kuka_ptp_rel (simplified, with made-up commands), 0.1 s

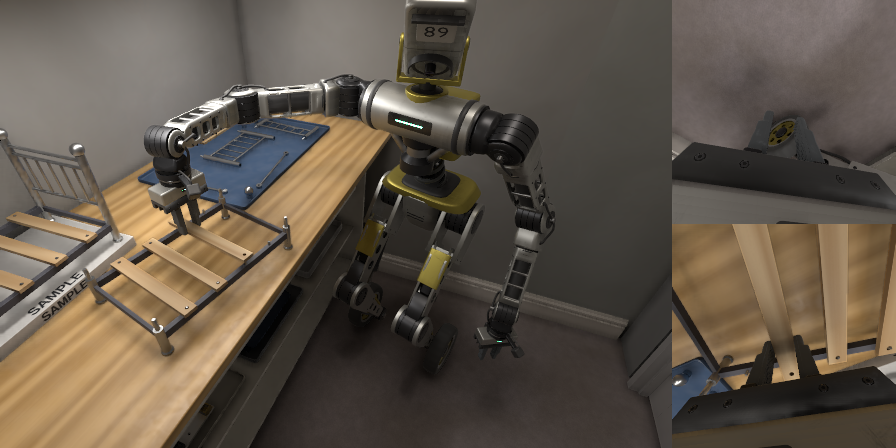R joints 91 38 -84 61 -93 96 109, 569 -295 887, 0 0 -100, 100 8 0, 28. L joints -33 18 -2 64 -154 33 -146, 49 349 350, 0 0 -100, 71 -71 0, 30. Torso joints 306. Base. Camera 906 397 1430, -62 -48 -62, -62 79 0

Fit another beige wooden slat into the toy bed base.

R: PTP_REL {A1 -0.12, A2 0.00, A3 -0.02, A4 0.00, A5 -0.03, A6 -0.13, A7 0.00}
R: GRIP(0.0)
